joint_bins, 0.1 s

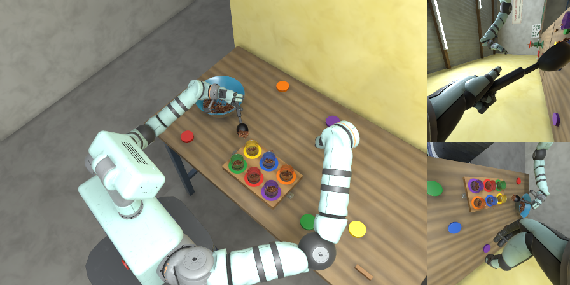R joints 82 54 -40 77 120 -105 -50, 617 -215 328, 61 -20 -77, -23 88 -41, 26, tips 13 20 104, 17 59 105, 4 59 105. L joints 36 34 -4 79 130 -59 -88, 623 201 199, 73 -50 -47, 6 73 -68, 0, tips 55 -80 66, 19 -34 51, 4 -35 46. Torso joints 265. Base. Camera 58 -500 1292, 26 49 -83, 76 -63 -13

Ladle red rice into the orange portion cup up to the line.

127 128 128 128 127 128 128 82 128 128 128 128 128 128 128 128 128 133 122 117 125 135 124 125 0 128 128 128 128 128 128 128 128 128 129 128 128 128
